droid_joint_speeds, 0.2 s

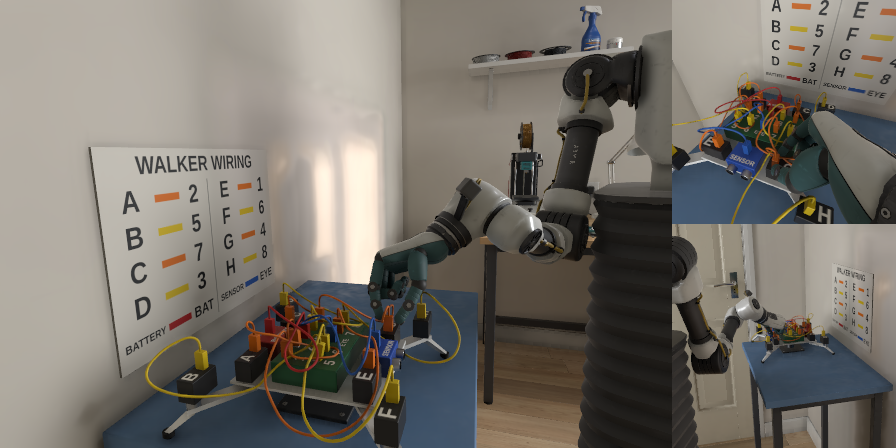R joints 18 4 91 -26 -62 80, 589 -327 101, 55 14 -82, 39 -92 11, 5, tips 15 33 124, 16 61 125, 6 44 73, -10 40 65, -22 40 56. Torso joints 369. Base. Camera 1045 -20 324, -74 -65 -16, -66 75 -4

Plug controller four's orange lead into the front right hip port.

[0.01, 0.12, 0.45, 0.24, -0.50, -0.21, 0.94, 0.000, 0.000, 0.000, -0.005, 0.005, -0.004, 0.000, 0.000, 0.000, 0.000, 0.000, 0.000, 0.000, -0.001, 0.005, 0.000, 0.000, 0.000, 0.00]
